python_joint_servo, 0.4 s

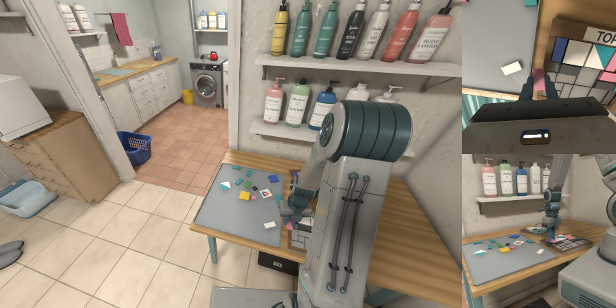R joints 10 25 -1 133 3 21 -16, 416 -71 67, 1 1 -100, 3 -100 -1, 22. Torso joints 485. Base. Camera 9 154 748, 78 4 -62, 5 -100 0
arm.servo_j([0.182, 0.445, -0.023, 2.318, 0.050, 0.372, -0.274])
arm.gripper.move(0.022)
torso.move(0.485)
base.move(0.000, 0.000, 0.000)

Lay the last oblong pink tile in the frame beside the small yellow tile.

arm.servo_j([0.417, 0.489, -0.048, 2.232, 0.057, 0.421, -0.418])
arm.gripper.move(0.019)
